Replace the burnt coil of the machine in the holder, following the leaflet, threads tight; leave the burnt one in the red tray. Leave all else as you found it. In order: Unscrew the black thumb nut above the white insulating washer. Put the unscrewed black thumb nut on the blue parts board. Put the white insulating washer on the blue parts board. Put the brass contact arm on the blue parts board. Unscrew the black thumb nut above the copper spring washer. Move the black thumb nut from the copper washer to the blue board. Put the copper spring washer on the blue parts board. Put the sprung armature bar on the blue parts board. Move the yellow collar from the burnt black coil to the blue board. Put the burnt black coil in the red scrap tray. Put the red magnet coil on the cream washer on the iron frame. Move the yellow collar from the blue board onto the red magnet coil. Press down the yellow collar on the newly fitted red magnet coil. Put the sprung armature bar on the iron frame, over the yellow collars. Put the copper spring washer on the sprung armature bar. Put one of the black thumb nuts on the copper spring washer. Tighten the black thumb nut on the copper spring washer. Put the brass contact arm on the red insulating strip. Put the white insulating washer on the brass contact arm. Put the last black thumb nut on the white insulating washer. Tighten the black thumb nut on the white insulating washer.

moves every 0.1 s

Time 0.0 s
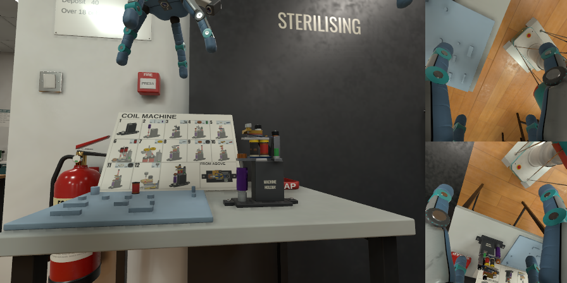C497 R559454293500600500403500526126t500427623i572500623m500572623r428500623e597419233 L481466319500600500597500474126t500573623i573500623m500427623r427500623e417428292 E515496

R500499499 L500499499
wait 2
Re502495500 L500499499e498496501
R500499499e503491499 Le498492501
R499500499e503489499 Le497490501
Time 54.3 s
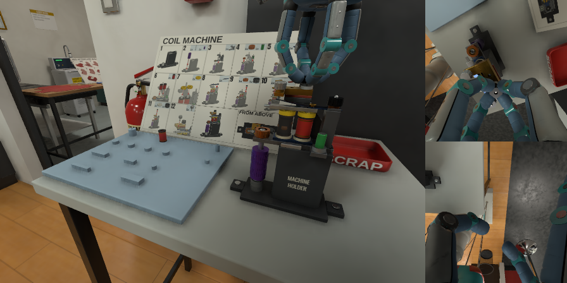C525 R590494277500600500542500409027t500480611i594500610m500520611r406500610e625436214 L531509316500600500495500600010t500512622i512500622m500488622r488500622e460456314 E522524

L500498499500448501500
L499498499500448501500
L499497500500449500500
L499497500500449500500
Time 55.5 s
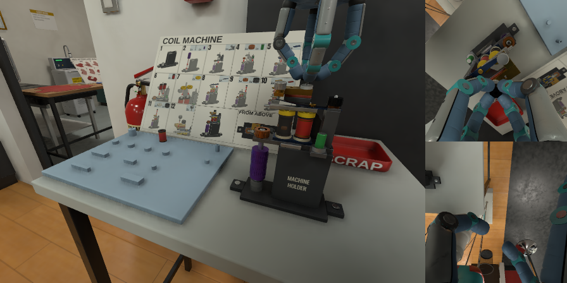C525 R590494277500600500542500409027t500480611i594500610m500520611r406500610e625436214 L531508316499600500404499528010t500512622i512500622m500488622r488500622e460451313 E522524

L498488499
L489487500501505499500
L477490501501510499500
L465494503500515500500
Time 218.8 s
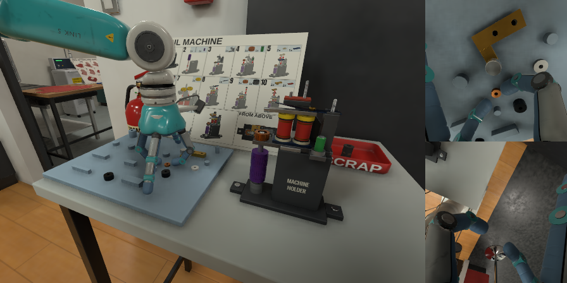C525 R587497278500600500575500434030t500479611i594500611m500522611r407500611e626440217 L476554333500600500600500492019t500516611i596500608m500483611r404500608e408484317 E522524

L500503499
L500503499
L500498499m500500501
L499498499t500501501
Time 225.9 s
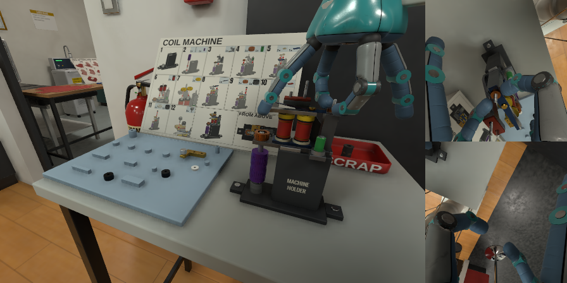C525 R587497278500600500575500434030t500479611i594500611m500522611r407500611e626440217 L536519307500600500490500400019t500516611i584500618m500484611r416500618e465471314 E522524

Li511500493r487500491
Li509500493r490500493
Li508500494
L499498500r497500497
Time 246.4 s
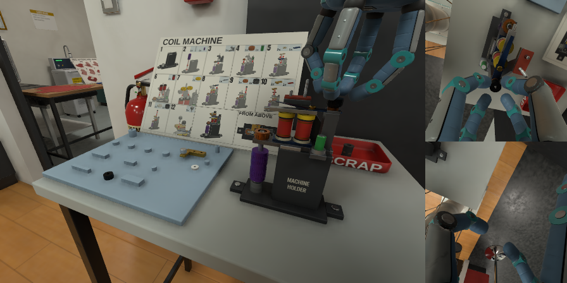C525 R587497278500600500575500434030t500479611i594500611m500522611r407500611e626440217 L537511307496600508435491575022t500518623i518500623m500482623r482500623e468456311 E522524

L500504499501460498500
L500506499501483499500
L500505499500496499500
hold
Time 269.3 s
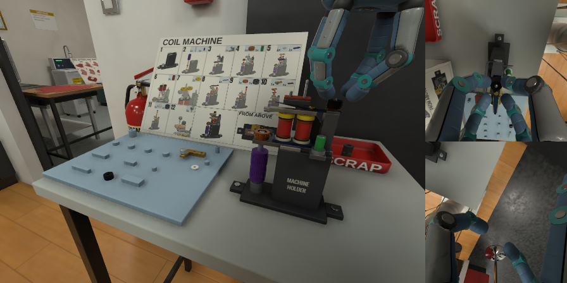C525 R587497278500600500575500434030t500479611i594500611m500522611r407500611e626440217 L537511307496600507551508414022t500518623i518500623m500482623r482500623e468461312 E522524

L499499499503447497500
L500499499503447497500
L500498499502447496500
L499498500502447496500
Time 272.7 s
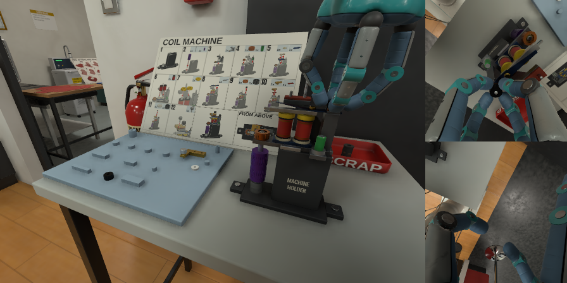C525 R587497278500600500575500434030t500479611i594500611m500522611r407500611e626440217 L537515307496600508409493541014t500513623i514500623m500485623r486500623e469451309 E522524

L499498499499515501500t500495497i492500496m500508496r509500496
L500499499499524502500t500490494i486500492m500514492r515500491
L500499499499536502500i485500491m500515491
L499498499498547503500t500489494i484500490m500517490r518500489
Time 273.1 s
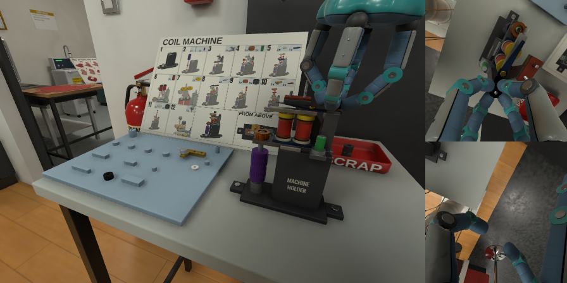C525 R587497278500600500575500434030t500479611i594500611m500522611r407500611e626440217 L537515307496600507430492570010t500511622i512500622m500487622r488500622e468452309 E522524

L499498499498552504500i483500490
L499498499498553503500t500488493i483500490m500518489r519500488
L499497499498553503500t500489493i484500490m500517490r517500489
L499497499498553504500t500488492i481500488m500519488r520500487
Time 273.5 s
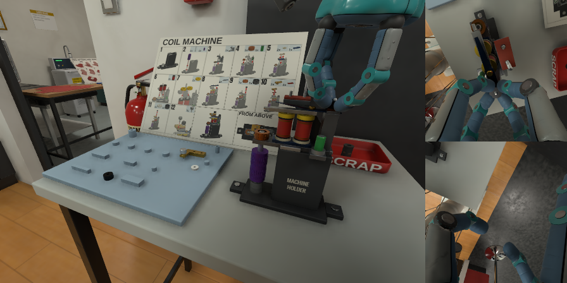C525 R587497278500600500575500434030t500479611i594500611m500522611r407500611e626440217 L537515307496600507501493600010t500511622i511500621m500488622r488500622e468455310 E522524

L499498499498553504500t500486491i479500486m500522486r522500485
L499497499498553504500t500484490i477500484m500524484r525500483
L499497499498553503500r524500483
L499497499498554503500
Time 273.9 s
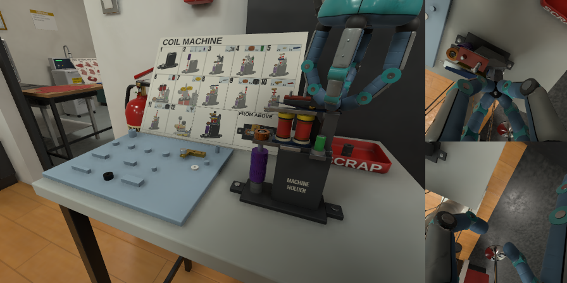C525 R587497278500600500575500434030t500479611i594500611m500522611r407500611e626440217 L537515307496600507573498569009t500511621i511500621m500488622r489500622e468458311 E522524

L499497499498554504500
L499497500498553504500
L499497500498553504500
L499497500498553503500
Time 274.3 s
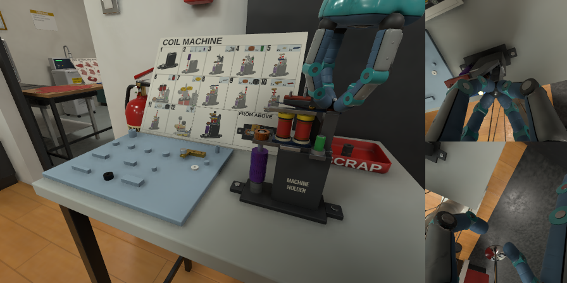C525 R587497278500600500575500434030t500479611i594500611m500522611r407500611e626440217 L537515307496600507600504506009t500511621i511500621m500488622r489500622e468460312 E522524

L499497500498553503500
L499497500498553504500
L499497500498553504500
L499497500498553503500
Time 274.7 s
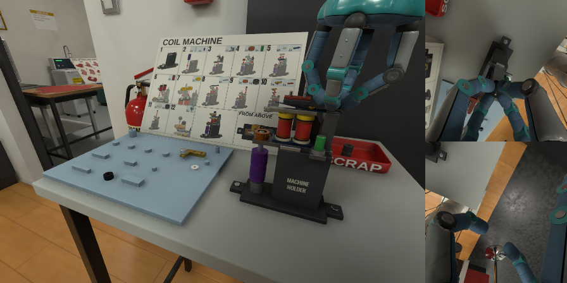C525 R587497278500600500575500434030t500479611i594500611m500522611r407500611e626440217 L537515307495600507566508425009t500511621i511500621m500488622r489500622e468462312 E522524

L500497500498554503500
L500497500498553503500
L500497500498553503500
L500497500498551503500
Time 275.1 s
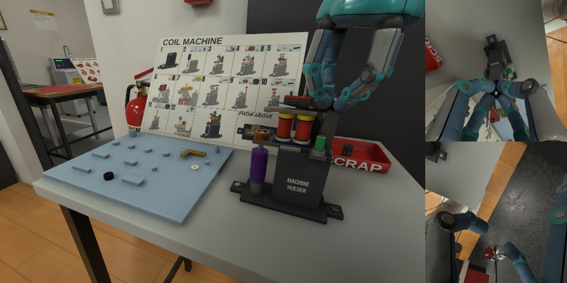C525 R587497278500600500575500434030t500479611i594500611m500522611r407500611e626440217 L537515307496600507502507400009t500511621i511500621m500488622r489500622e468464312 E522524

L500497499499539503500
L500499499500500500500
hold
hold
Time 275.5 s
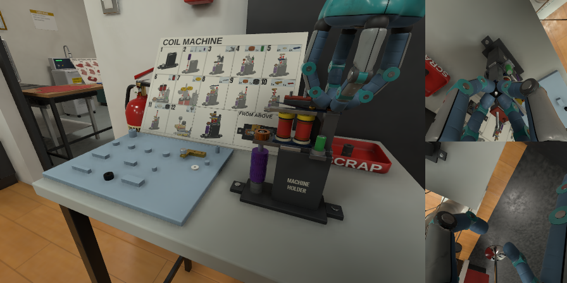C525 R587497278500600500575500434030t500479611i594500611m500522611r407500611e626440217 L537515307496600507472505404009t500511621i511500621m500488622r489500622e468464312 E522524

hold
hold
L500498499500501500500t500485490i478500485m500522484r523500484
L500498499500507500500t500490494i485501491m499516490r517501490
L500498499500513501500
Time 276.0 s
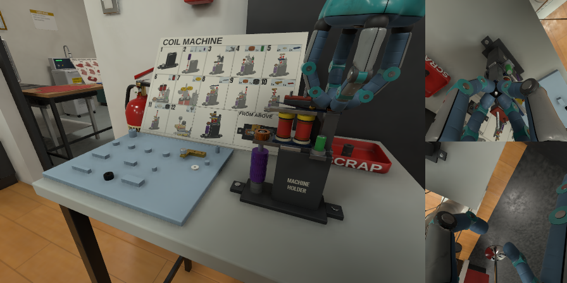C525 R587497278500600500575500434030t500479611i594500611m500522611r407500611e626440217 L537515307496600507469505405009t500511621i511500621m500488622r489500622e468464312 E522524

L499498499500515501500t500489493i484501490m499517489r518501489
L499498499500515501500t500486492i481501488m499520487r521501487
L499499499499516501500t500485490i478501486m499522485r523501484
L499499499499515501500t500484490i477501485m499523484r524501483
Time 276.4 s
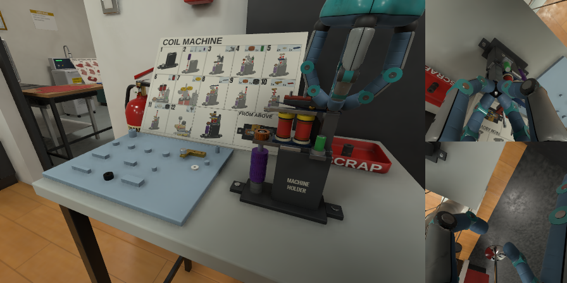C525 R587497278500600500575500434030t500479611i594500611m500522611r407500611e626440217 L537515307496600507448504415009t500511621i511500621m500488622r489500622e468464312 E522524

L499498499500512501500i477501485m499523484r524501483
L499498499500508500500i477501485m499523484r524501483
L499498499500506500500
L499498499500506500500
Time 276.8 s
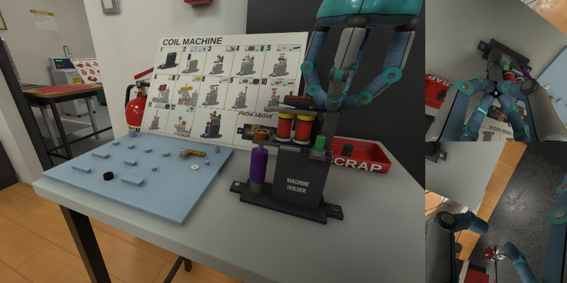C525 R587497278500600500575500434030t500479611i594500611m500522611r407500611e626440217 L537515307496600507437503422009t500511621i511500621m500488622r489500622e468465313 E522524

L499498499500506501500
L499499499500498500500
hold
hold
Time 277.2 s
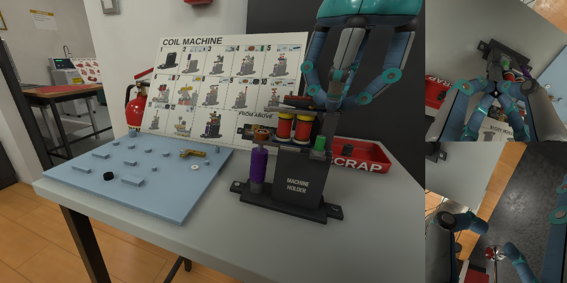C525 R587497278500600500575500434030t500479611i594500611m500522611r407500611e626440217 L536515307496600507437503422009t500511621i511500621m500488622r489500622e468465313 E522524

L499498499500501500500
hold
Lt500490494i484501491m499516490r516501490
Lt500497499i496500498m500504498r504500498
Lt500501500i501500500m500499500r499500500
Lt500502500i502500500m500498500r498500500
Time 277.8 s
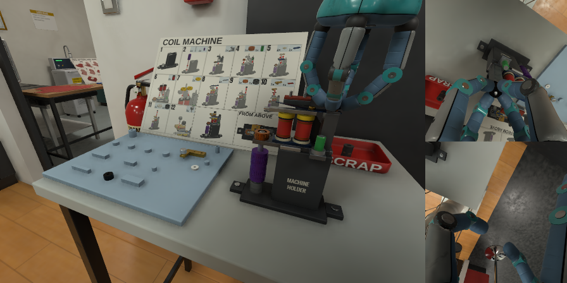C525 R587497278500600500575500434030t500479611i594500611m500522611r407500611e626440217 L536515307496600507437503422011t500512622i513500622m500487622r488500622e468465313 E522524

L500499499
L500499499
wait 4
L500497499
L500495499
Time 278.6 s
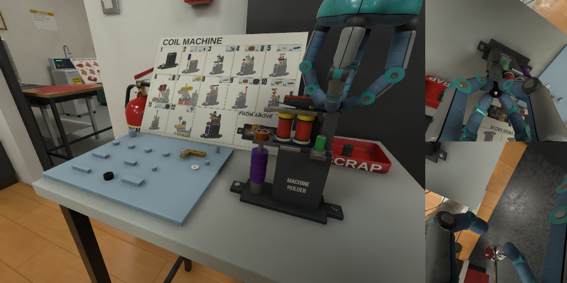C525 R587497278500600500575500434030t500479611i594500611m500522611r407500611e626440217 L537515307496600507437503423014t500513622i514500622m500485622r486500622e468465313 E522524

L499493499
L499491499
L500489499t500501500r499500500
L500487499t500502501i502500501m500499501r498500501
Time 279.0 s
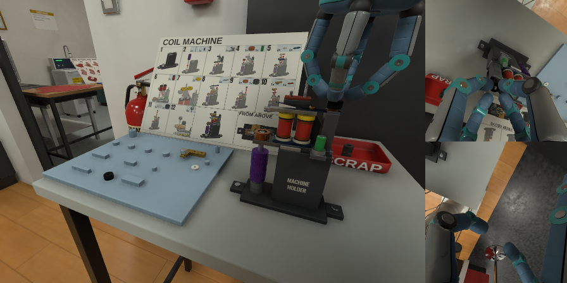C525 R587497278500600500575500434030t500479611i594500611m500522611r407500611e626440217 L537512307496600507437503423014t500513622i514500622m500485622r486500622e468463312 E522524

L499488499t500503501m500498501
L499492500i502500501r498500501
Lt500502501i502500501
L500498499
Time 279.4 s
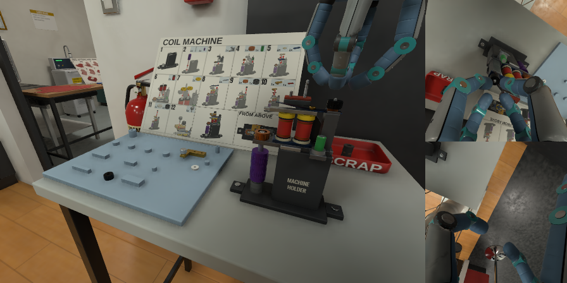C525 R587497278500600500575500434030t500479611i594500611m500522611r407500611e626440217 L536509307496600507437503423019t500517623i516500623m500484623r484500623e468461312 E522524

Lr499500500
L497496501t500506500i506500500m500494500r493500500
L490488507500499500500t500514500i515500500m500485500r485500500
L481482515500498499500t500516500i517500500m500483500r483500500
L469487524500496499500t500512500
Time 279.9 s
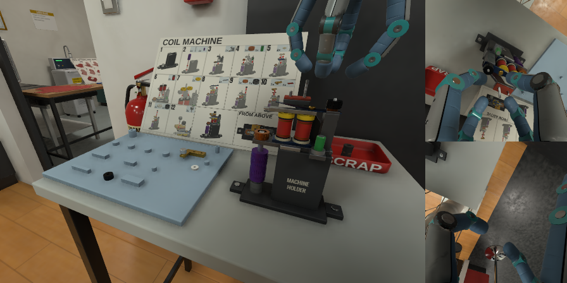C525 R587497278500600500575500434030t500479611i594500611m500522611r407500611e626440217 L532504310497600507438503422042t500528623i527500623m500473623r473500623e463459314 E522524

L460497531499495499500
L456506536498494499500
L455513537498493499500
L455520536499493499500
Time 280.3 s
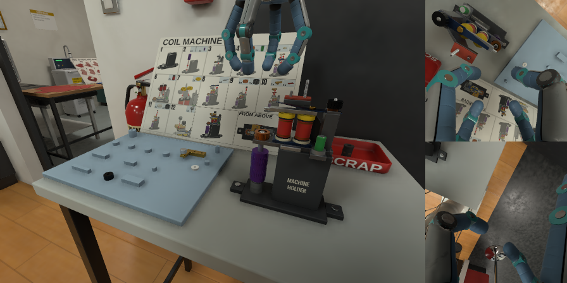C525 R587497278500600500575500434030t500479611i594500611m500522611r407500611e626440217 L516506323498600504444502417054t500534623i534500623m500466623r466500623e444462319 E522524

L457526534499493499500
L460533531498492499500
L465539527498493499500
L472544522499494499500
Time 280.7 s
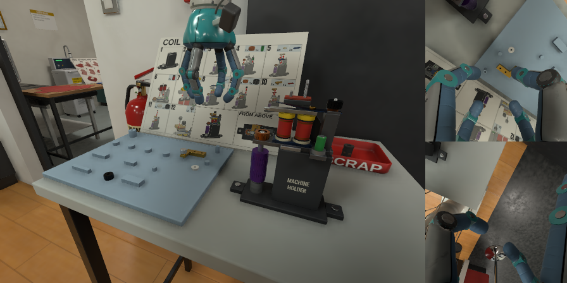C525 R587497278500600500575500434030t500479611i594500611m500522611r407500611e626440217 L496522339499600501455501411055t500534623i534500623m500466623r466500623e427471321 E522524

L480544516500495499500
L488540509500496500500
L494535504499497500500
L498527501
